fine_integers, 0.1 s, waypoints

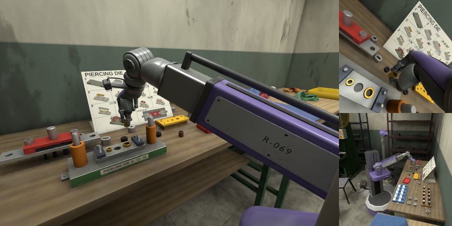R 315 572 112, 0 0 -100, 74 67 0, 15, tips 15 33 122, 24 62 123, 6 63 123, -8 30 73, -18 31 65. Base. Camera -184 339 323, 93 14 -33, 15 -99 0
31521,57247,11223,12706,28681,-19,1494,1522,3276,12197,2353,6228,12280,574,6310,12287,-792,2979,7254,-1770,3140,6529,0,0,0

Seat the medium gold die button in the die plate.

31456,57344,10486,12770,28694,34,0,1546,3654,12106,2320,6077,12273,571,6128,12200,-798,2968,7194,-1670,3140,6429,108,-3,1
